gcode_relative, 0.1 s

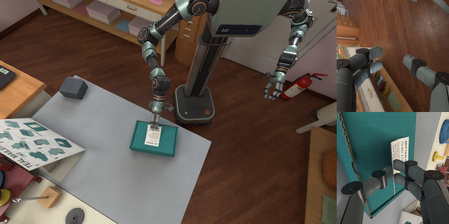R 532 -461 128, 69 -17 -70, 68 -17 71, 0, tips 0 -6 145, 12 6 145, -12 7 145. L 396 236 168, 73 -34 -60, -64 0 -77, 30, tips 0 24 145, 12 -23 147, -12 -23 147. Base. Camera 829 -462 914, -43 9 -90, 8 99 7

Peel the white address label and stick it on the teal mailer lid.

T1 G91 G1 X-2.4 Y0.3 Z-8.1 A0.3 B0.6 C0.0 S0.0
T1 M100 (thumb) 0.0 -2.6 0.9
T1 M100 (index) 0.0 1.3 1.6
T1 M100 (middle) 0.0 1.9 1.5
T2 G91 G1 X0.0 Y0.0 Z0.0 A0.0 B0.0 C0.0 S30.3
